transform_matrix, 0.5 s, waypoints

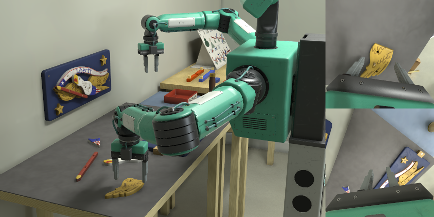R 619 -282 231, -1 0 -100, -75 -67 0, 36. L 388 391 40, 0 0 -100, -99 -15 0, 84. Base. Camera -251 1619 715, 37 -88 -31, -92 -39 0
right matrix: 0.666 -0.746 -0.005 0.619 -0.746 -0.666 0.001 -0.282 -0.005 0.003 -1.000 0.231; gripper: 0.036
left matrix: 0.152 -0.988 -0.003 0.388 -0.988 -0.152 0.000 0.391 0.000 0.003 -1.000 0.040; gripper: 0.084
base: 0.000 0.000 0.000

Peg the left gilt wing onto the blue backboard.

left matrix: 0.152 -0.988 -0.003 0.388 -0.988 -0.152 -0.001 0.391 0.000 0.003 -1.000 0.015; gripper: 0.079
